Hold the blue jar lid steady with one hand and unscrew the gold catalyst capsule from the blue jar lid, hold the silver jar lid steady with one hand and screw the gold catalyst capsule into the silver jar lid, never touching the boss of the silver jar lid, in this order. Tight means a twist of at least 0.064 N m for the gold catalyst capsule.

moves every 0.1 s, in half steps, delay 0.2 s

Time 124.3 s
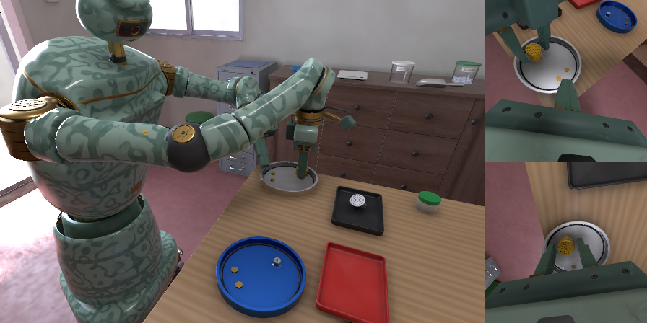C529 R536589394500600500473500404040e475556363 L514586399525567430406501467000e504574506

R500500500500378500500e500502500
R500500500500380500476
R500500500500418500500
R502502501500464500500
hold
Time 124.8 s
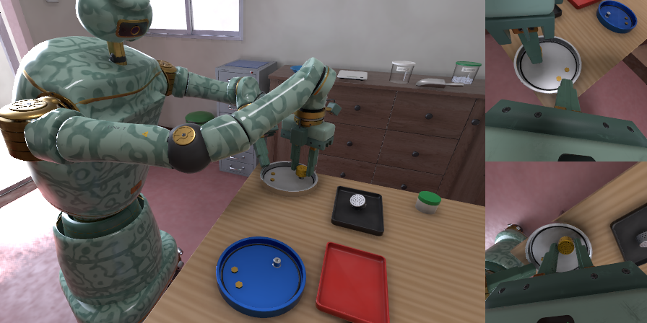C529 R536588394500600500574500433031e475557364 L514586399525567430406501467000e504574506

hold
hold
R502502501500546500500
R502502501500592500500
R502502501500612500500
R502502501501614498500
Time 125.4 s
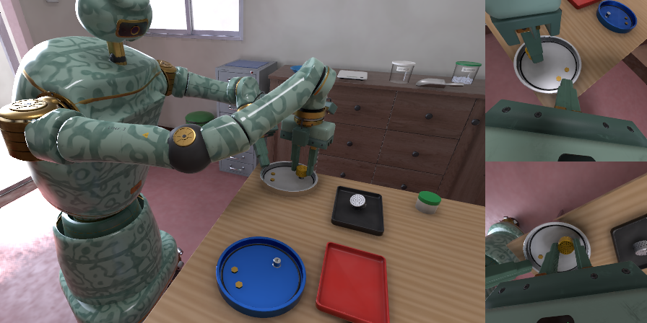C529 R536588394500600500577500436028e475557364 L514586399525567430406501467000e504574506

R502502501501616498500
R503502499501616498500
R503502499501616498500
R503502499503612499500
R503502499503614499500
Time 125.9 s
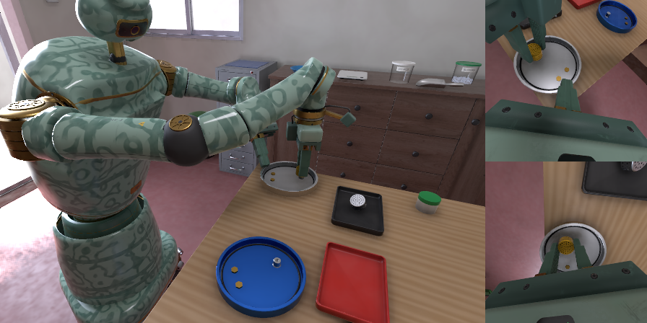C529 R536588394500600500483500401028e475551361 L514586399525567430406501467000e504574506

R503502499501614498500
R503502499501614498500
R503502499501614498500
R503502499501614498500
R503502499501612498500
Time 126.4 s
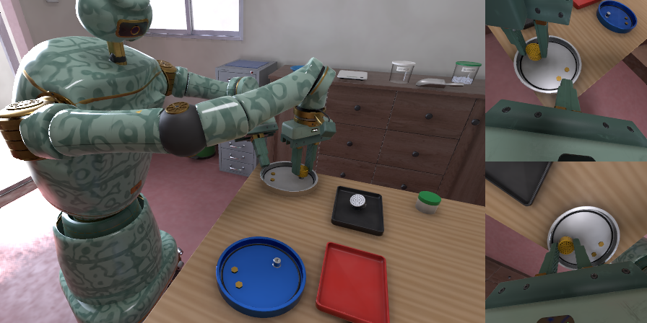C529 R536588394500600500407500464028e474546360 L514586399525567430406501467000e504574506

R503502499501592498500e495476496
R503502499501574498500
R503504499501564498500
R503504499499564497500
R501502498499562497500
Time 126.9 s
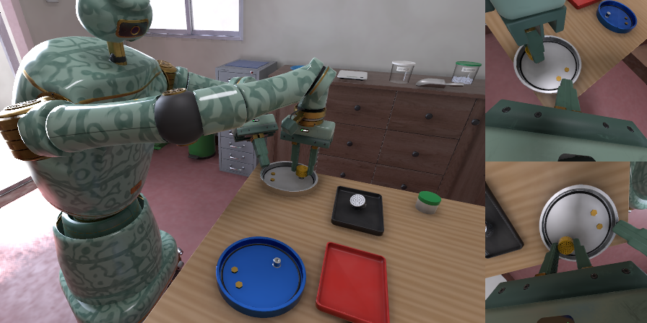C529 R536589394499600500411499545028e474540360 L514586399525567430406501467000e504574506

R501504498501562498500
R501504498501562498500
R501504498498562499500
R503504499500562500500
R503504499500562500500
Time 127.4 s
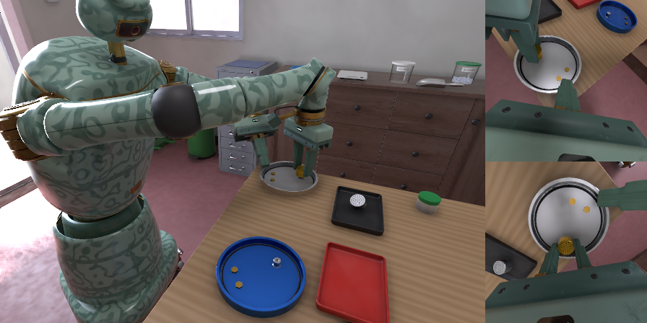C529 R536589394500600500455500590028e473537360 L514586399525567430406501467000e504574506

R501504498498562499500
R501504498498558499500
R503502499500476500500
hold
hold
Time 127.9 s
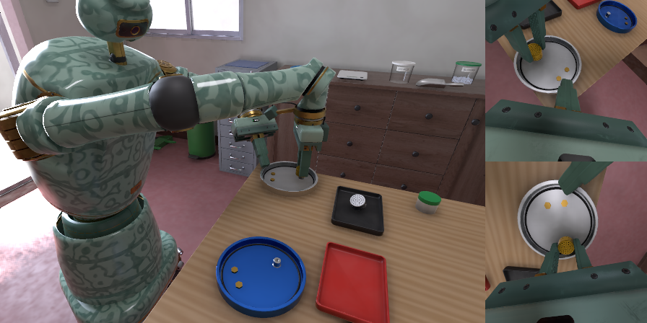C529 R536589394500600500510500600028e472535361 L514586399525567430406501467000e504574506

hold
hold
R502502501500508500500
R502502501500516500500
R502502501500514500500
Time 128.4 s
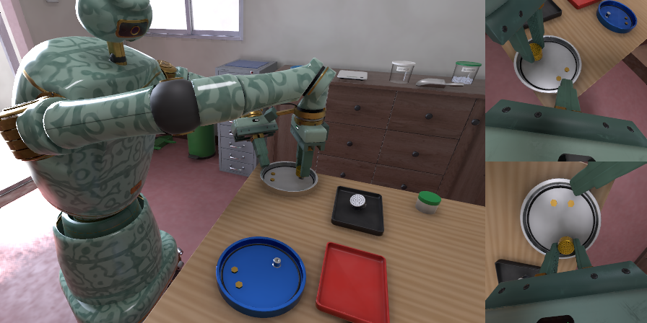C529 R536589394500600500490500600028e473536360 L514586399525567430406501467000e504574506

hold
hold
R502502501500500500518
R502500501 L500516500
R502492501 L500506500
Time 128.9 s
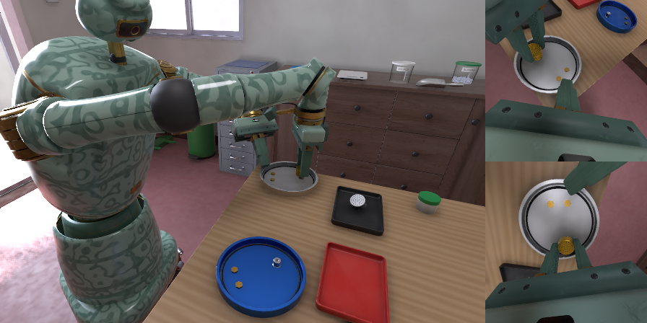C529 R536589394500600500498500600028e473536360 L514586399525567430406501467000e504574506

R501480498 L502494501
R499466497 L502476505
R495452496500500500514 L498454518500500500540
R491428490 L496434547500500500540
R486410480 L496426573500500500540
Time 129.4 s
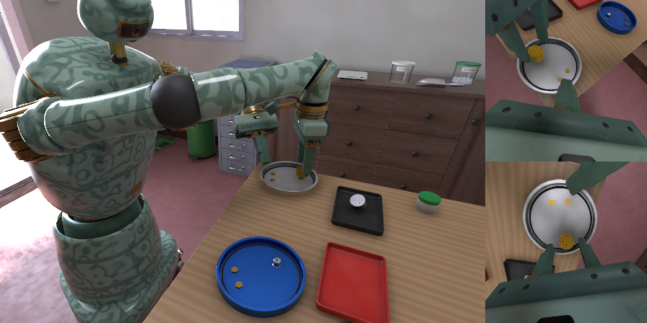C529 R537584394500600500498500600059e472534361 L514583400524569431406500467000e505572506

R483416471 L496436579500500500523
R479436468 L494454572
R483462471 L497474552
R488476479 L499484534
R494490487 L499492516
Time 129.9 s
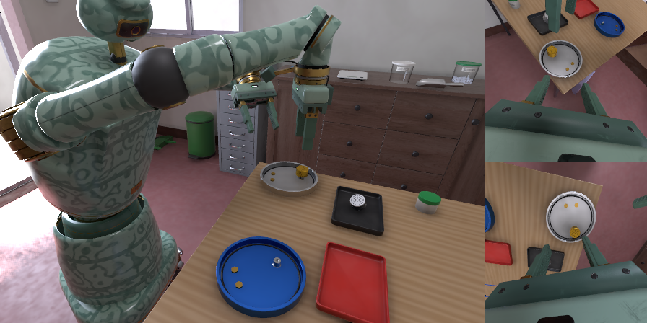C529 R533565388500600500498500600060e469524359 L513568418525568431406501466060e503561520

hold
R498500499 L499500502
hold
hold
hold
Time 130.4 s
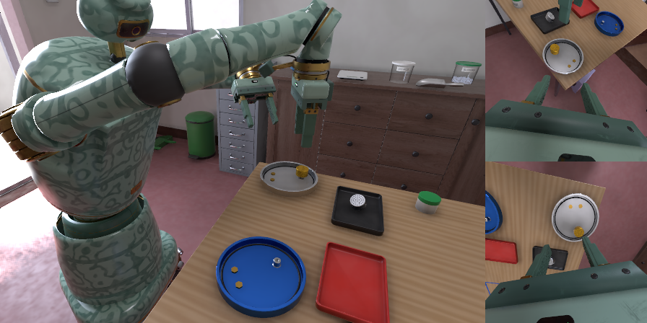C529 R532563385500600500498500600060e467522356 L513567421525568431406500467060e501560525

hold
hold
hold
hold
hold
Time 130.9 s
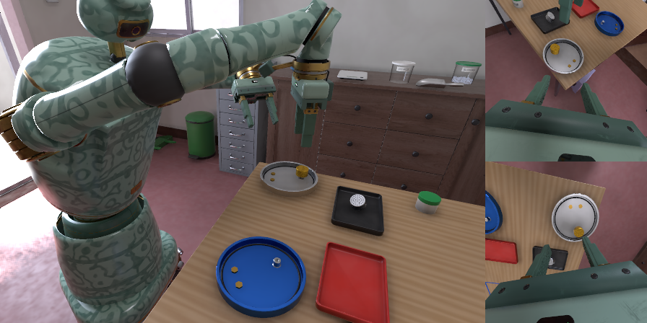C529 R532563385500600500498500600060e467522356 L513567421525568431406500467060e501560525

done
